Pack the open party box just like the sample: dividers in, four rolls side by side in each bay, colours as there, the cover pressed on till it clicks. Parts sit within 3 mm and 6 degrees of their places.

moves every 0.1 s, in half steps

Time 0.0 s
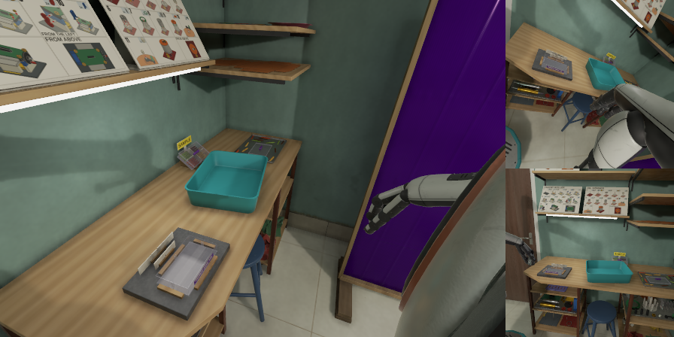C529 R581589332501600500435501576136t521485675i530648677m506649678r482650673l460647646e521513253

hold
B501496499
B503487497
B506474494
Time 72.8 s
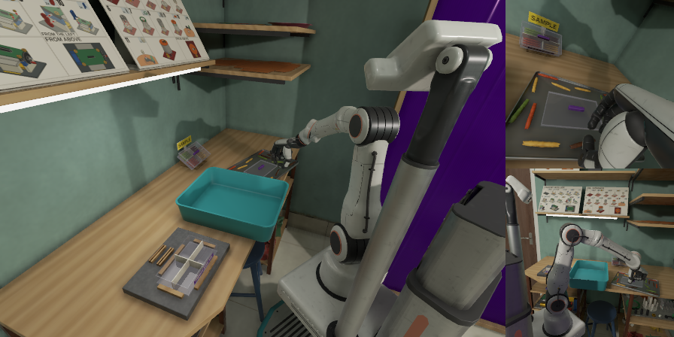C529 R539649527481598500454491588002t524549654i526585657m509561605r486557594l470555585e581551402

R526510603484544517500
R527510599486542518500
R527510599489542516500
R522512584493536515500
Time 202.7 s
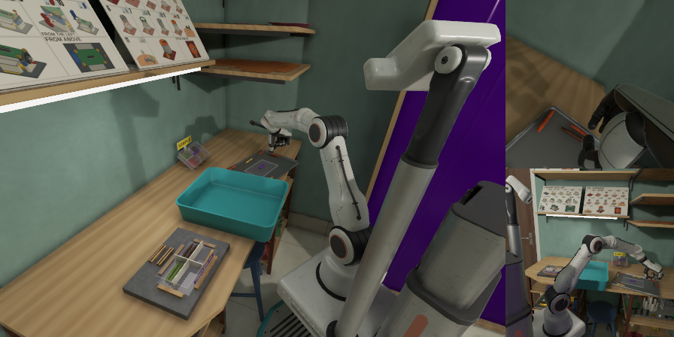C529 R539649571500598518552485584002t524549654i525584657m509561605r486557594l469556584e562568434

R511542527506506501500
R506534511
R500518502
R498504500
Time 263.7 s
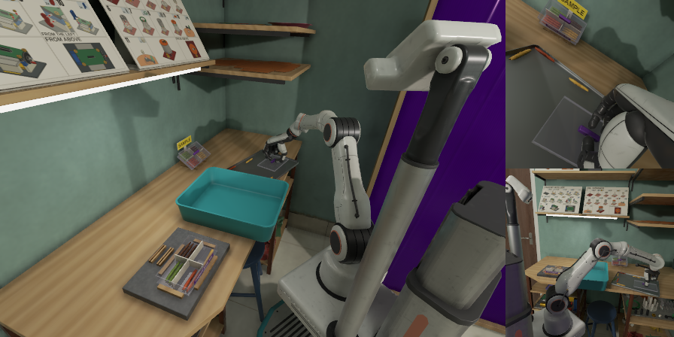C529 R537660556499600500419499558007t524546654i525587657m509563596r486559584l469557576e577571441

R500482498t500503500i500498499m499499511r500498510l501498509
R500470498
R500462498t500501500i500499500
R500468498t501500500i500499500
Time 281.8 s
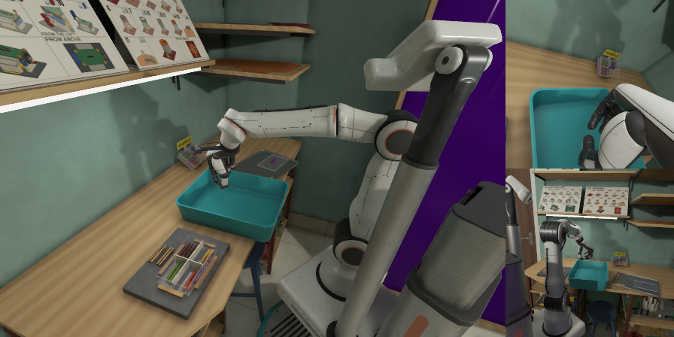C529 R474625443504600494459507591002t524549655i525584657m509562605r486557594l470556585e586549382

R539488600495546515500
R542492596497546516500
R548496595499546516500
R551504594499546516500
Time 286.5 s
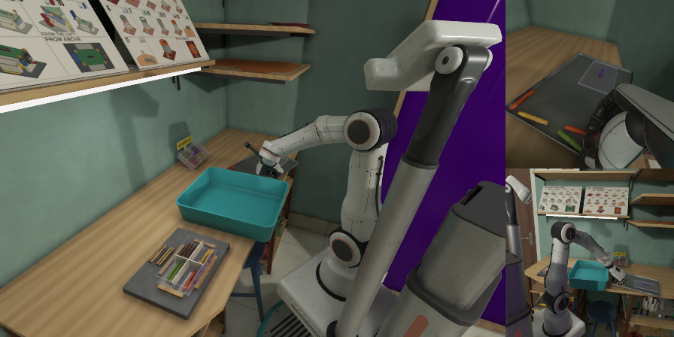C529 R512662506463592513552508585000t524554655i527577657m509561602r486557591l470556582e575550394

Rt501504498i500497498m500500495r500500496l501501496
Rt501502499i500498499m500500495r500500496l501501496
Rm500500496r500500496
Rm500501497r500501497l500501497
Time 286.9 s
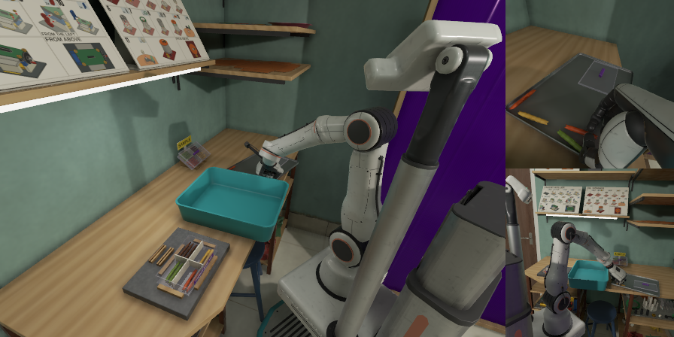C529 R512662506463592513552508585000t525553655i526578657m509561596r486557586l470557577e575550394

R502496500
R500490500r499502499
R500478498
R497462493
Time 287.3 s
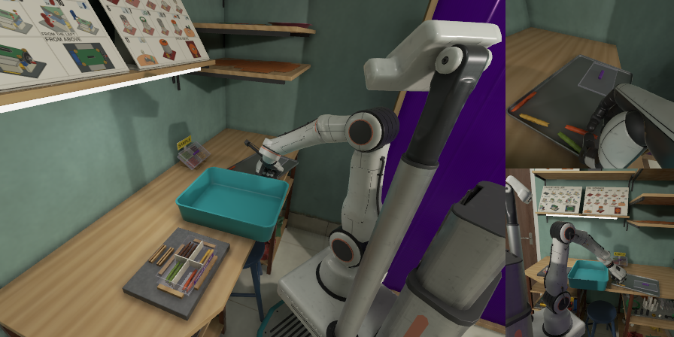C529 R512658505463592514552508585000t525553655i526578657m509562595r486558585l470558576e575550393

R494448487
R486432477498496500500t500503498
R480416467498492498500m500501499r500501499
R472404456497488495500t500504498i500497498m500501498r500501497l500500499
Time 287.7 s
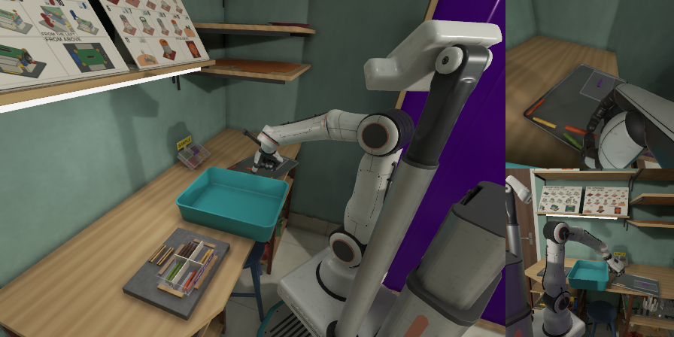C529 R509643500464593512549508587000t524553654i526578657m509563594r486559584l470558576e580549386

R465400440493482493500t500505498m500501496l500501498
R459406427494476489500i501496498r500501497l500501498
R454416413494470489500t501506497i501495497m500500497r500501497l500501498
R452434403493464486500r500502498
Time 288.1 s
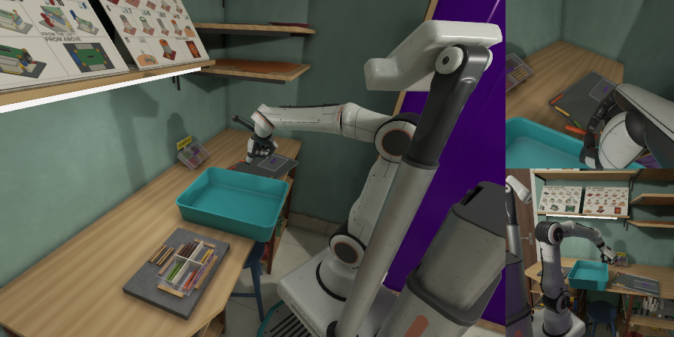C529 R500623482471595504533507594000t524554654i526578657m509563590r486560580l469559573e587549379

R453450397491460484500
R452470391493456482500m500501499r499501499
R453486387496454481500
R457502388496454481500
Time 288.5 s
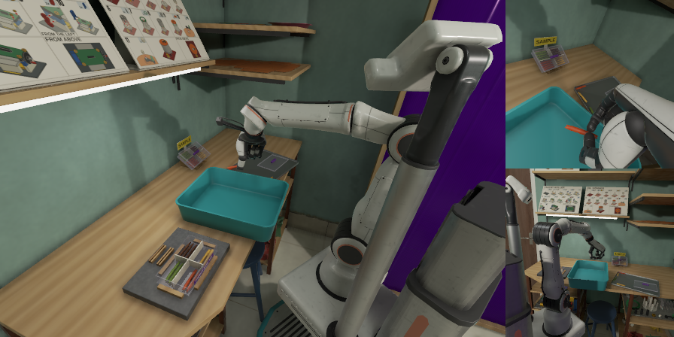C529 R490618458485599495503506600000t524554654i526578657m509564589r485561580l469559573e593550377

R459514388498452481500
R461524388499454484500
R461528388500454482500
R463530389502454482500
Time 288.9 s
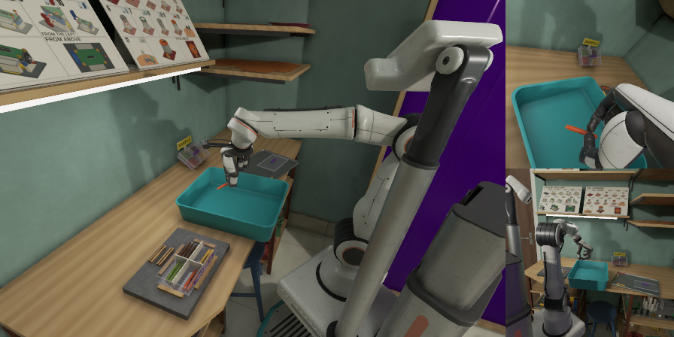C529 R482623434502600495471506595000t524554654i526578657m509564589r485561580l469559573e595550379

R461532386503454482500
R463530387505454485500
R462530384505454485500
R461528380507454485500
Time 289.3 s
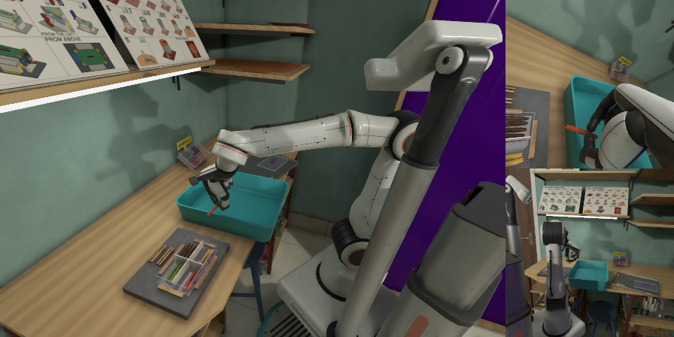C529 R474629409516599505441506581000t524554654i526578657m509564589r485561580l469559573e591549383

R457526375509454487500
R459522376510456490500
R461520378510458490500
R461516386510462492500
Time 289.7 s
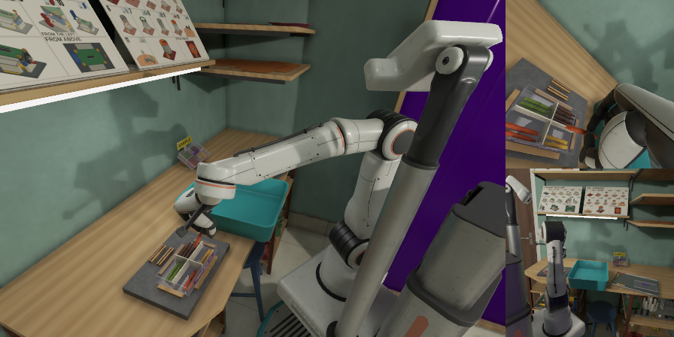C529 R465634383521595521419505559000t524554654i526578657m509564589r485561580l469559573e580549382

R467512400507468495500
R472514417505476497500
R478516437500486498500
R486520458498494500500
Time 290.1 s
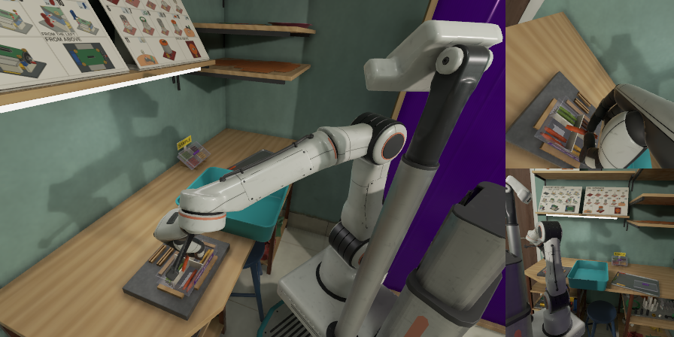C529 R459637367520594529411505546000t524554654i526578657m509564589r485561580l469559573e571550378

R492520476
R496512491
Rt501505498i501496498l501500499
Rt500503498i500498499m500499501l501500500
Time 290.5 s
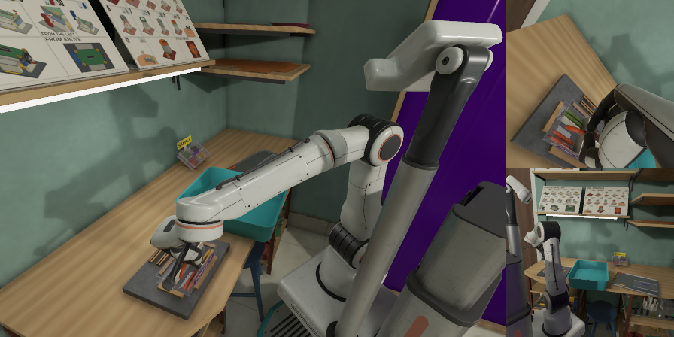C529 R458639365520594528411505546000t524554654i526578657m509564589r485561580l469559572e569550377

Rt500502499m500499503r500499502l501499502
R502500500m500499504r500499503l501499503
Rm500499504r500499503
R502508500500500502500l501499502
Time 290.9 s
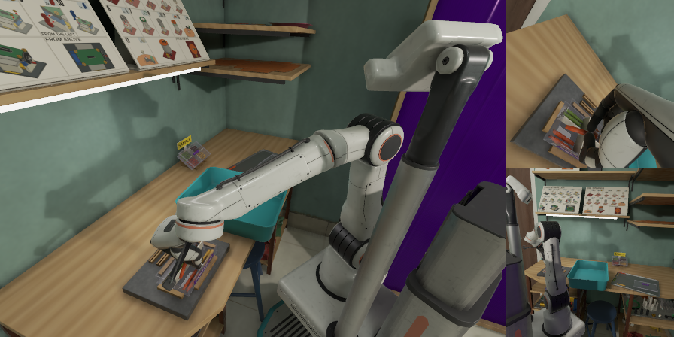C529 R458639365520594528411505546000t524554654i526578657m509562593r485560583l469558575e569550377

R500526498499502504500
R500536498
R498534498
R500524498m500500501r500500501
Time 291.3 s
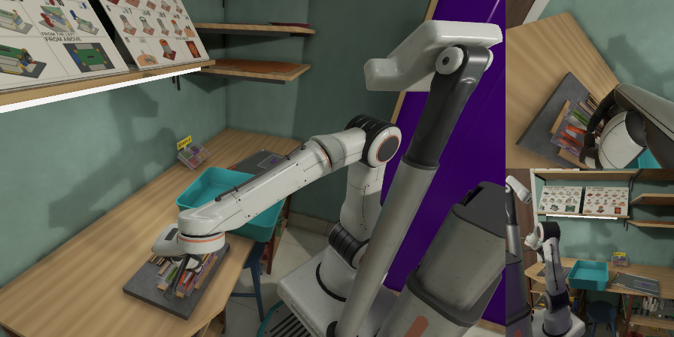C529 R457646364519594527412504547000t524554654i526578657m509562594r486560583l469557576e567551376

R500514498
R502504500t500501500i500499500
Rt499500500i500499500m500500499r500500499
Rt500499500i500501500
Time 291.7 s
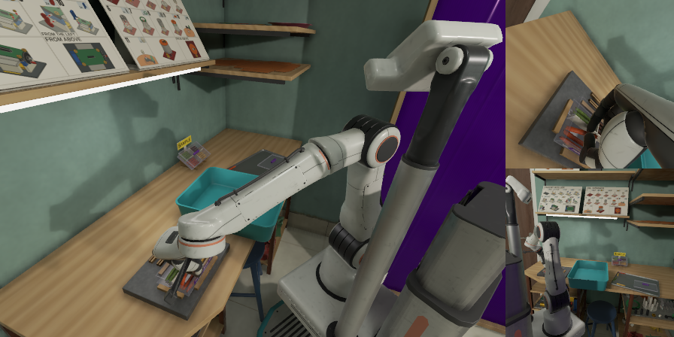C529 R458648364519594527412504547000t524553655i526578657m509562594r486559584l469557576e566551376

Rt500498500i500502500
Rt501497500i500503500
Rt500496500i499505500m500500503r500499503l500499502
Rt500498500m500500507l501498504
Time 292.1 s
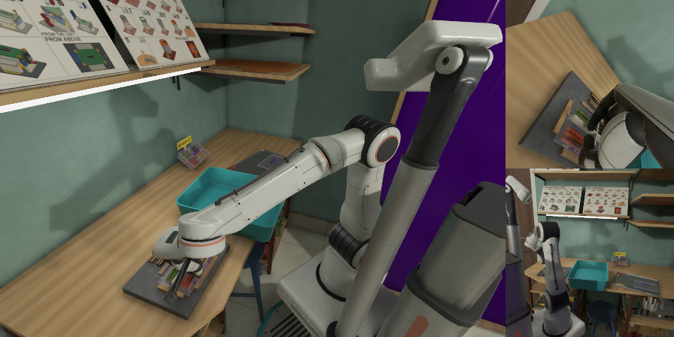C529 R458648364519594527412504547001t524550655i526583657m509562595r486559585l469556578e567551376

Rt500499500m500500507l501498504
Rm499500507r500500503l501499504
Rm499500503
Rm500500503r500500503l501500503
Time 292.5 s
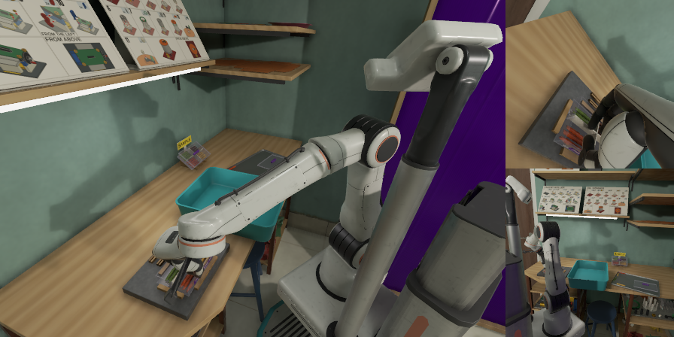C529 R458648364519594527412504547002t524549655i525584657m509561603r486558589l470555582e567551376

Rm500500503r500500503
Rr500500503l500501502
hold
Rr500499502
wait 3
R502498502
hold
hold
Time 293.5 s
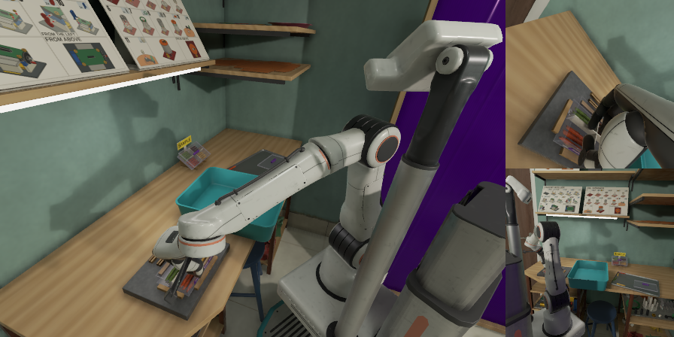C529 R458648364519594527412504547002t524549655i525584657m509561605r486557593l469556585e567551376

hold
R501488506
R501474515500500502500
R504464529498502502500
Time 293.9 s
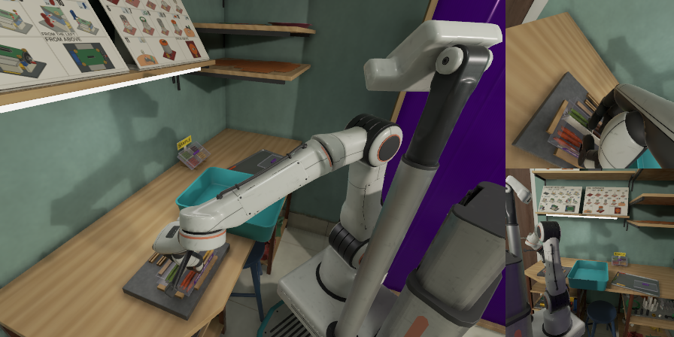C529 R458644366518595527412503547002t524549655i525584657m509561605r486557593l469556585e568551376

R509460549496502501500
R510458571493500503500
R514460593491500504500
R521466612489502504500
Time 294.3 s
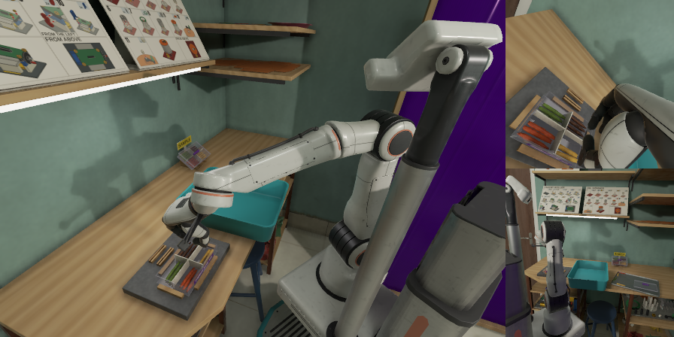C529 R460636383516596521412505547002t524549655i525584657m509561605r486557593l469556585e578549382

R525470621489502506500
R528472624488502508500
R532472625486502507500
R536474625486502507500
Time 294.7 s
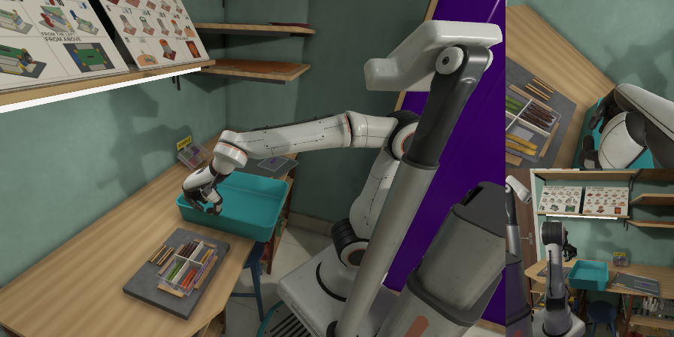C529 R466630410512599510412506547002t524549655i525584657m509561605r486557593l469556585e591549383

R539478622486502507500
R544480619486504507500i501500500m499501500
R546480619486504507500
R548482618488502508500
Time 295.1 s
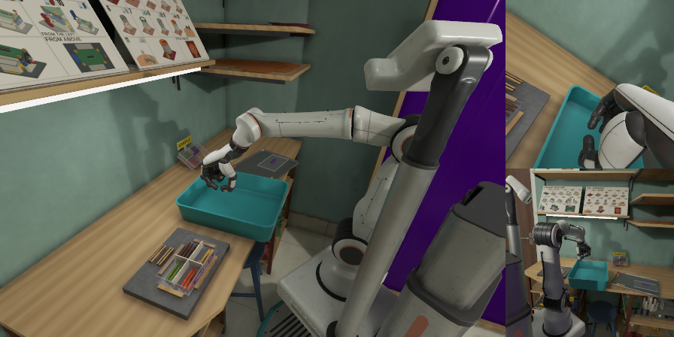C529 R475626435506600497412507548002t524549655i526585657m508562605r486557593l469556585e594550378

R551488612489502506500i499499499m501500501
R557492613487502506500
R560494618484502507500
R565502615486502507500
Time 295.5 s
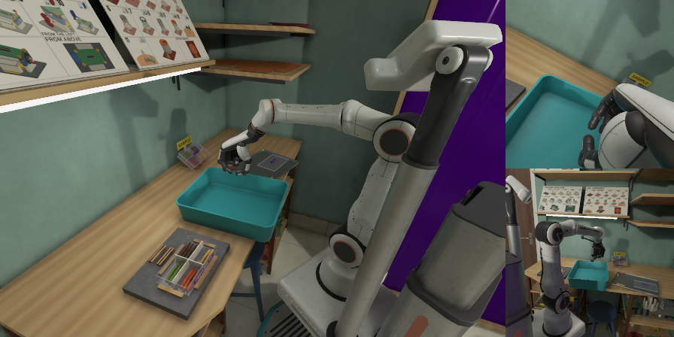C529 R488624460501599485412508548002t524549655i525584656m509562606r486557593l469556585e587549379

R568508611487502506500
R570514610487502506500
R574522608487502506500
R576530601487502506500
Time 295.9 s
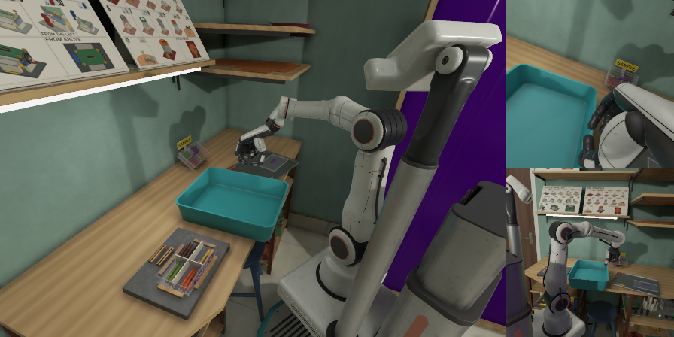C529 R503628483495597475413508548002t524549655i525584656m509562606r486557593l469556585e579550391

R578538599487502504500
R577548593489502504500
R576556588489502504500
R569562575491502502500
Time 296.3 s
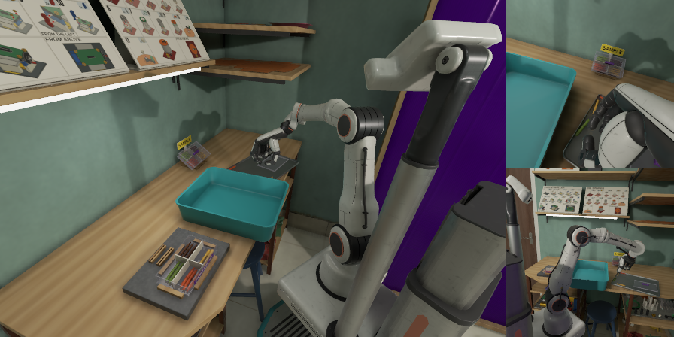C529 R520639503491593466413509548002t524549655i525584656m509562606r486557593l469556585e576554412

R559566561494502501500
R543562541496500501500
R529556526498500500500
R516544513
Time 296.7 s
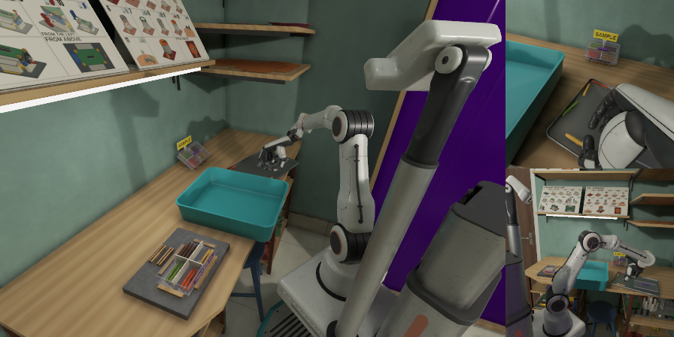C529 R529652512489592462413510548002t524549655i525584656m509562606r486557593l469556585e578560425

R507534504
R502518498502500500500
R500504498
hold
hold
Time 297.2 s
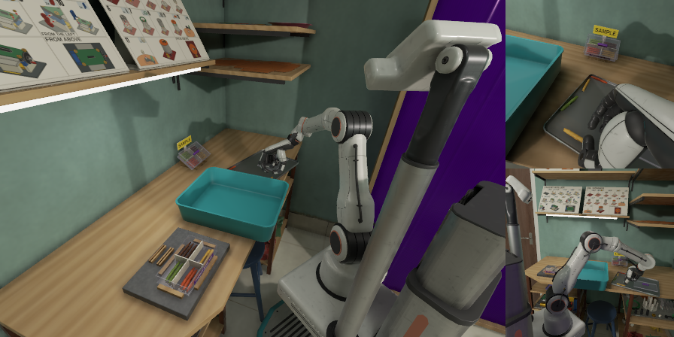C529 R529655512489592463413509548002t524549655i525584656m509562606r486557593l469556585e578561427

hold
hold
R498498498
R499498496
hold
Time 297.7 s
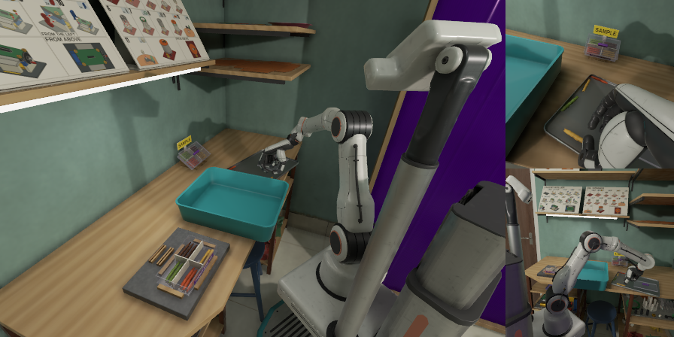C529 R529655512489592463413509548002t524549655i525584656m509562606r486557593l469556585e578561427

hold
R496502487511506488500
R491506476521510476500
R487504471526510472500
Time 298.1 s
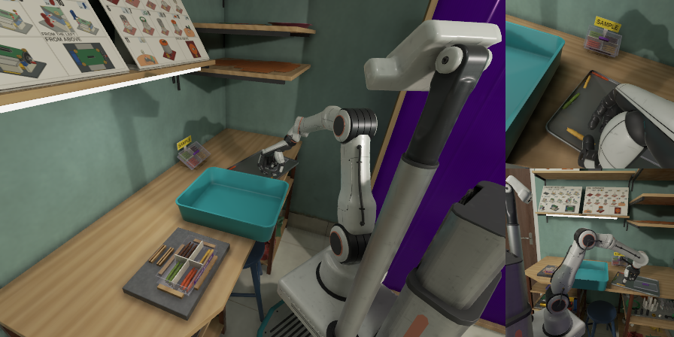C529 R528657509498596472417514553002t524549655i525584656m509562606r486557593l469556585e577557420

R489508475523508474500
R493512482516506483500
R498516491507502493500
R500518498
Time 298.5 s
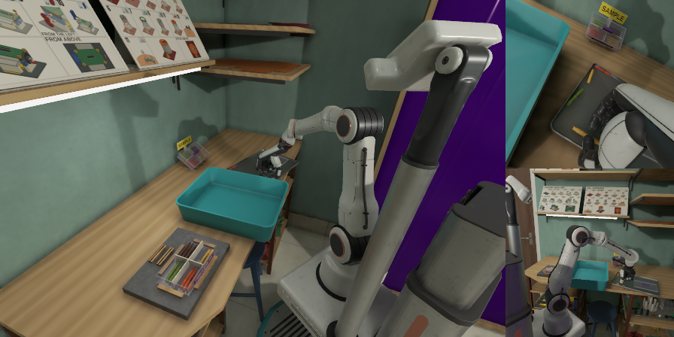C529 R527660507508598481420517558002t524549655i525584656m509562606r486557593l469556585e575554411

R500518500
R498512502
R495504505
R493498505i500501501
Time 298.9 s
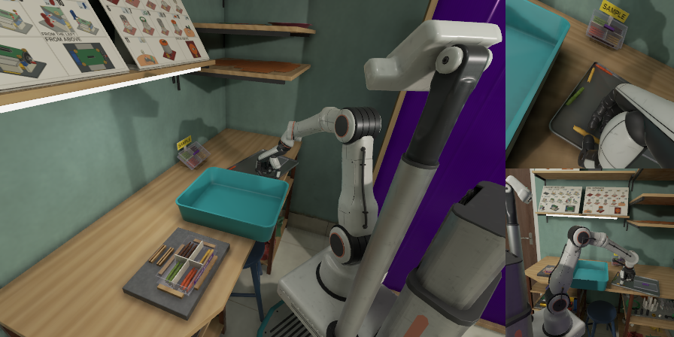C529 R526662508508598481420517558002t524549655i526583656m509562606r486557593l469556585e575555413

R493498505
R496490501
R502482498499500504500
R511478504495502517500
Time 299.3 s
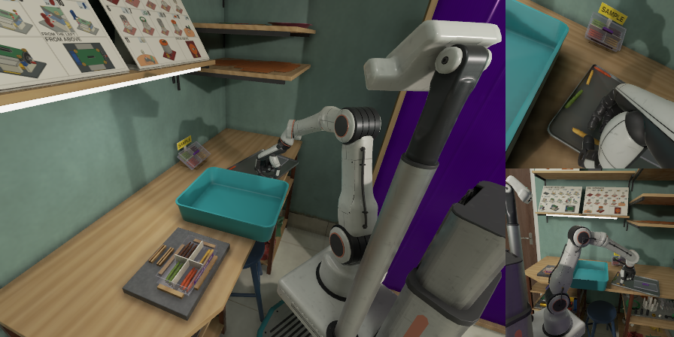C529 R525660508505598480420516558002t524549655i526584657m509562606r486557593l469556585e575555413

R518478512488504532500
R519480516484504540500
R517482518484504538500
R512490513489504524500
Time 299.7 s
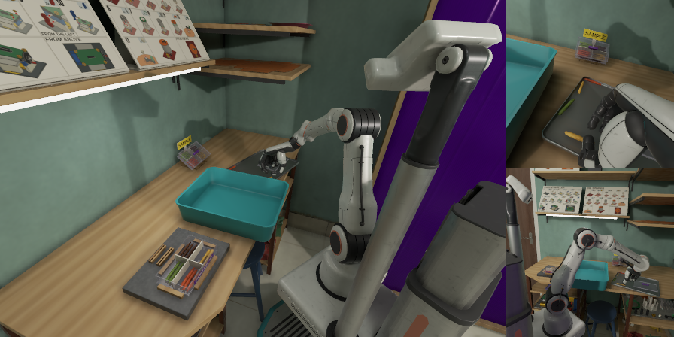C529 R528656511479593471419501559002t524549655i526584657m509562606r486557593l469556585e579557419

hold
R500498498
hold
R500500498498498498500
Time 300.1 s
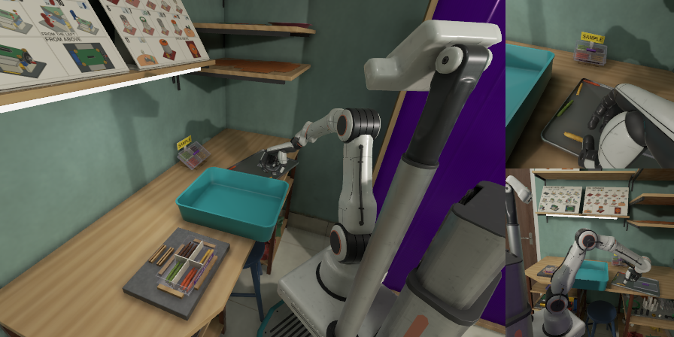C529 R528656511478593469419500559002t524549655i526584657m509562606r486557593l469556585e579557421

R498506498494490491500
R498514500491484486500
R498518500492488488500
R500518498
